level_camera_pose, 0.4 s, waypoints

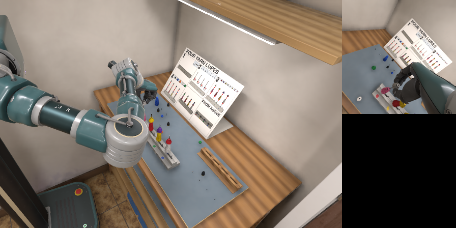R -63 578 732, 0 100 -1, 66 0 75, 13, tips 15 30 124, 24 58 126, 6 58 125, -10 41 60, -22 41 54. Camera 750, 6 66 75, 100 -10 0
R484645433500600499566500575013t500500500i500500500m500500500r500500500l500500500

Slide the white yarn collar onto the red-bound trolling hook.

R484647433500600503566498575000t500505499i499497499m500497499
